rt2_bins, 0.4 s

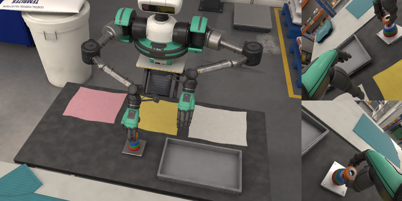R 592 -3 101, 0 0 -100, 100 1 0, 33, tips 15 22 124, 24 69 125, 6 73 125, -10 43 56, -22 42 51. L 460 200 138, 0 0 -100, -100 0 0, 96, tips 15 12 123, 21 -106 124, 4 -106 125, -13 -107 122, -28 -104 102. Base. Camera 1518 296 1193, -72 -17 -67, -24 97 1

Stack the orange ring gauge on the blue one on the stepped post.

0 128 128 111 128 128 128 206 128 120 131 128 132 129 128 132 129 128 128 128 128 128 128 128 128 128 128 128 128 0 128 128 128 128 128 128 128 128 128 128 128 128 128 128 128 128 128 128
